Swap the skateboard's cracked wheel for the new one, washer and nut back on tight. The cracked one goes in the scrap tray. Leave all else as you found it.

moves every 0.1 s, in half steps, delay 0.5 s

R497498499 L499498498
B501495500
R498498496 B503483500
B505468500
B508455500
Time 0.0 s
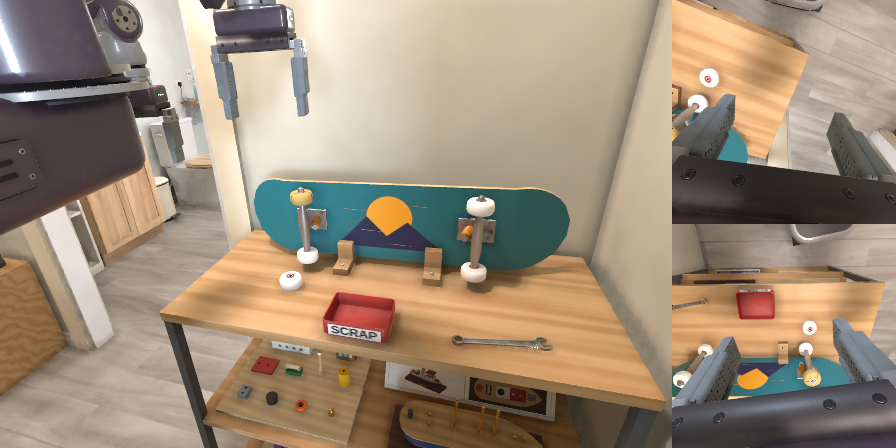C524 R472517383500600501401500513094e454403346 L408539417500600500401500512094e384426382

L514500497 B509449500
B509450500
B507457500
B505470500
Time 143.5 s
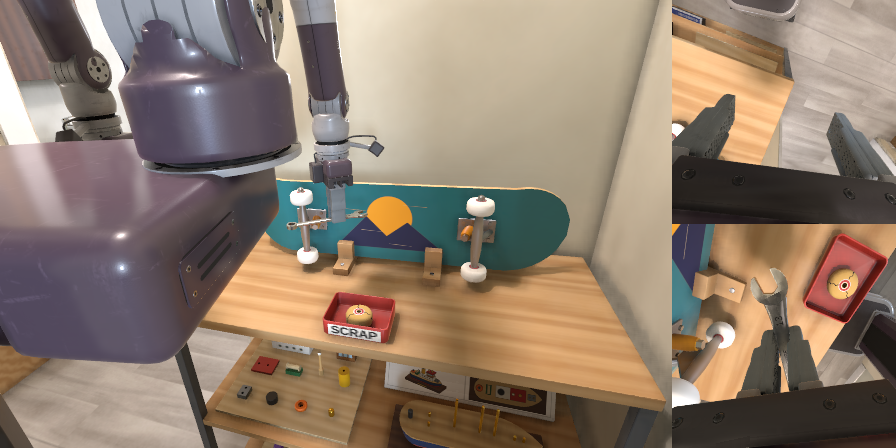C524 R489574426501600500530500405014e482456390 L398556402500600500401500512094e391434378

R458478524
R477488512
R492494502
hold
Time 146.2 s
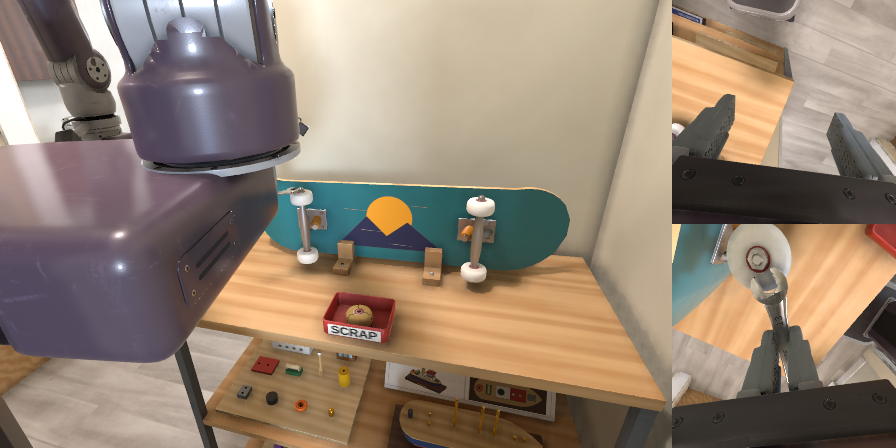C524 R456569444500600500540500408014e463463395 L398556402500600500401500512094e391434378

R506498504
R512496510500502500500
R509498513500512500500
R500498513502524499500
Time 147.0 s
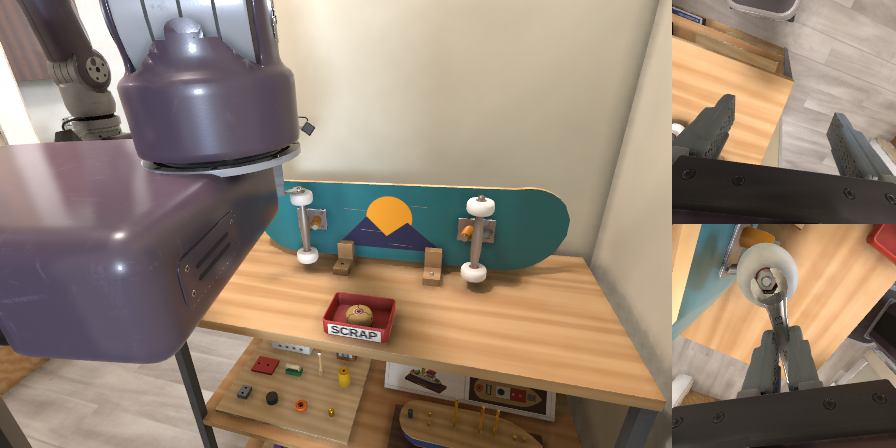C524 R459569447500600499536499407014e465465396 L398556402500600500401500512094e391434378

R498498519503536501500
R500496518503536501500
R501496520503536501500
R503496519503536501500
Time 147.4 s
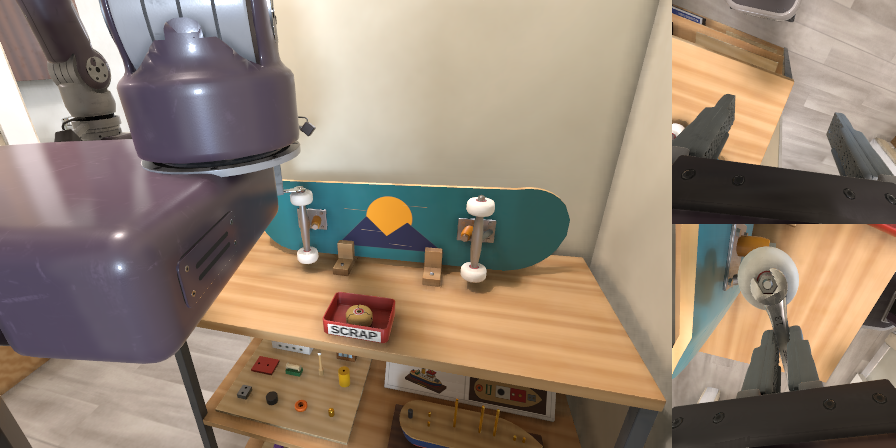C524 R458569450501600499515499401014e464467397 L398556402500600500401500512094e391434378

R503496514504524500500
hold
R501496511504508500500
hold
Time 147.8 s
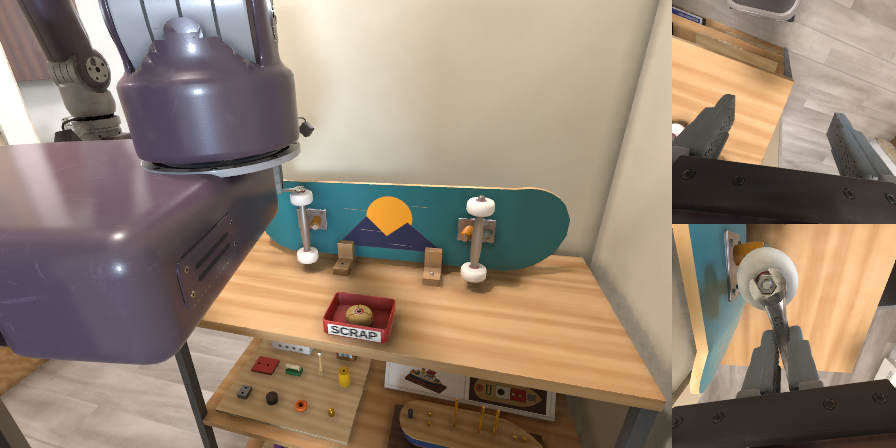C524 R458569453500600499492499400014e464470399 L398556402500600500401500512094e391434378

hold
R500496504504496500500
R500496500504486500500
R493496495503484501500
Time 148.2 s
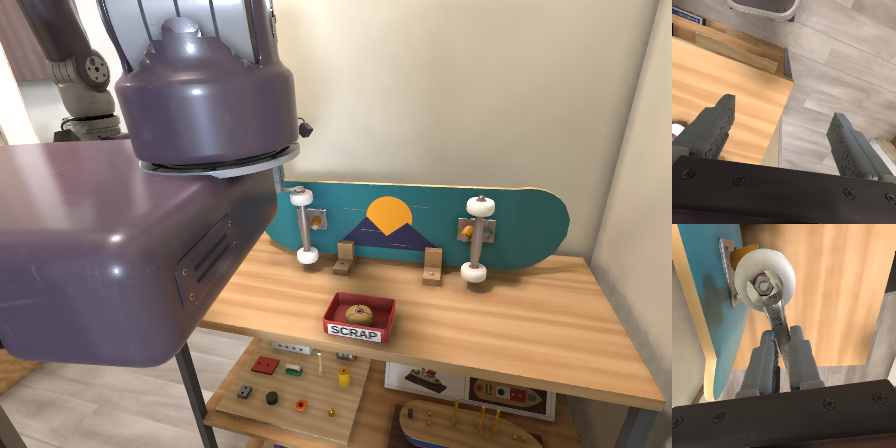C524 R458569453500600499485499401015e464471399 L398556401500600500401500512094e391434378

R486496489503484501500
R473492487
R470488486
R492478475
R525474460
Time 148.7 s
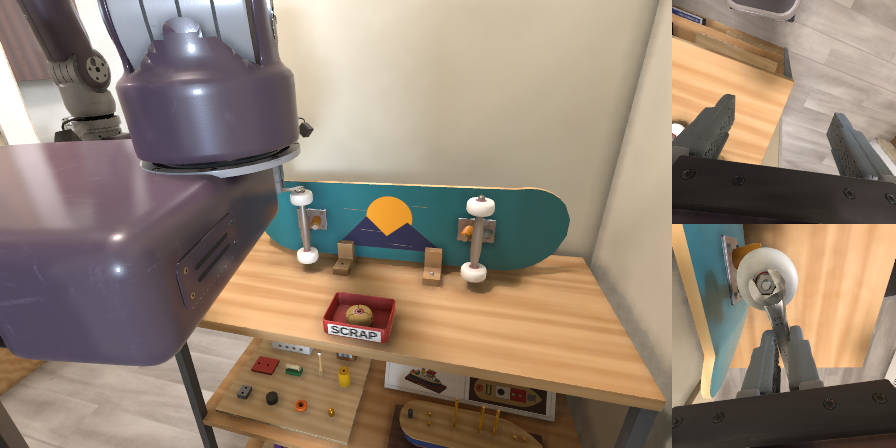C524 R458569453500600500491500400014e464470398 L398556402500600500401500512094e391434378

R562478446498500501500
R586492436
R596498433
R597500430
